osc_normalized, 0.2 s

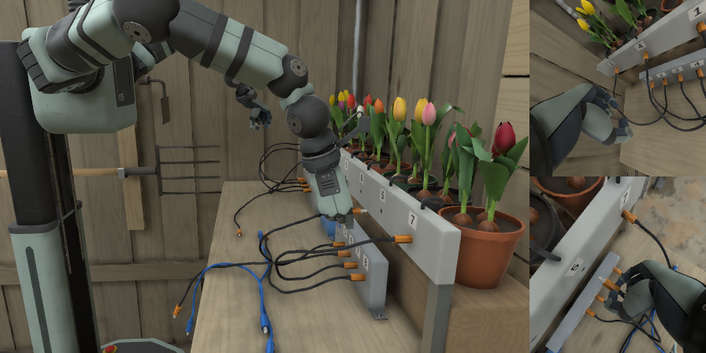R 613 -346 958, 40 61 -69, 1 -75 -66, 2, tips 16 29 90, 15 48 92, 5 38 52, -9 37 46. L 483 260 1032, 0 0 -100, -77 -64 0, 12, tips 14 -22 90, 14 -57 91, 6 -37 63, -8 -34 55. Base. Camera 429 -961 1198, 5 96 -26, 100 -6 -1

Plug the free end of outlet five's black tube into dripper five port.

[0.093, 0.009, -0.004, -0.003, 0.031, 0.038, 1.00, 0.000, 0.000, 0.000, 0.000, 0.000, 0.000, 0.000, 0.000, 0.000, 0.000, 0.000, 0.000, 0.004, 0.002, -0.002, 0.000, 0.000, 0.000, 0.70, 0.000, 0.000, 0.000, 0.000, 0.000, 0.000, 0.000, 0.000, 0.000, 0.000, 0.000, 0.000, 0.000, 0.000, 0.000]
